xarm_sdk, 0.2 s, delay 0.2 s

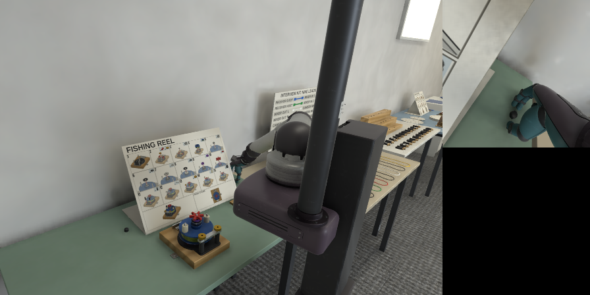R 563 -452 15, 0 0 -100, 96 -27 0, 32, tips 15 24 124, 23 70 126, 6 70 125, -10 40 66, -21 39 60. Base. Camera -248 729 732, 57 -74 -35, -78 -63 6
arm.set_servo_cartesian([563.0, -452.5, 14.7, 179.9, -0.2, 74.1])
arm.set_gripper_position(279)
arm.move_thumb(15.0, 23.7, 124.2)
arm.move_index(23.3, 70.2, 125.7)
arm.move_middle(6.1, 70.1, 125.4)
arm.move_ring(-9.9, 39.8, 65.8)
arm.move_little(-21.4, 39.0, 59.7)
base.move(0.0, 0.0, 0.0)

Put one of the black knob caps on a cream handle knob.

arm.set_servo_cartesian([563.0, -452.7, 12.7, 180.2, 0.1, 74.1])
arm.set_gripper_position(173)
arm.move_thumb(15.0, 29.6, 124.3)
arm.move_index(23.5, 62.8, 125.9)
arm.move_middle(6.1, 64.0, 125.5)
arm.move_ring(-10.0, 39.9, 65.1)
arm.move_little(-20.8, 39.0, 59.4)
base.move(-0.1, -0.1, 0.0)
